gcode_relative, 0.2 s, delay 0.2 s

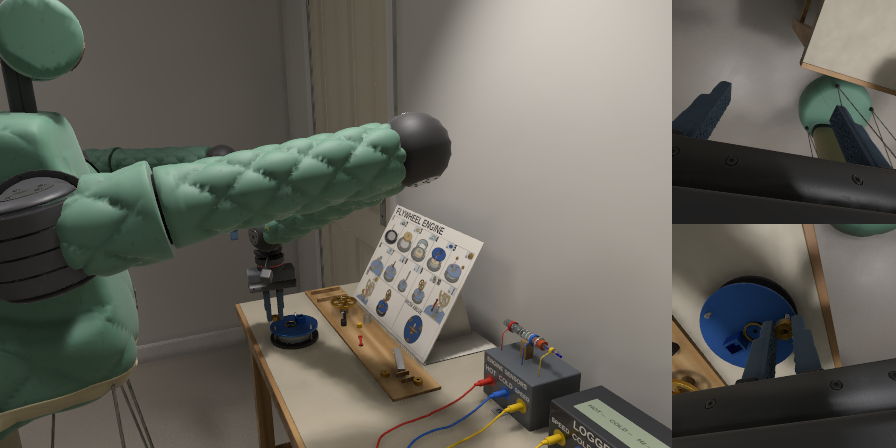R 484 171 78, 1 0 -100, -99 16 -1, 17. L 460 505 212, 0 0 -100, 0 -100 0, 100. Base. Camera 178 -965 615, 37 89 -26, 92 -40 -5

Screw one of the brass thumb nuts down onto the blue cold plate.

T1 G91 G1 X0.4 Y-0.1 Z-0.9 A0.0 B0.0 C0.0 S0.0
T2 G91 G1 X0.2 Y-0.4 Z0.1
